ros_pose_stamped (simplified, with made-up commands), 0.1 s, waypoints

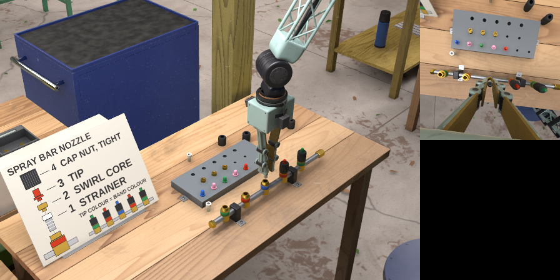R 768 190 137, 0 -1 -100, -70 -71 0, 16. Base. Camera 890 1667 1248, 3 -82 -57, -100 -4 0
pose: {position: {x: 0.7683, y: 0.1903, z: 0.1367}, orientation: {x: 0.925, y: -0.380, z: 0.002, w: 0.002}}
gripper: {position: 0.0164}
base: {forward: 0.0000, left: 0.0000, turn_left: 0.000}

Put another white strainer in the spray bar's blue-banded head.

pose: {position: {x: 0.7682, y: 0.1909, z: 0.1347}, orientation: {x: 0.927, y: -0.374, z: 0.000, w: 0.000}}
gripper: {position: 0.0127}
base: {forward: -0.0002, left: -0.0004, turn_left: 0.001}
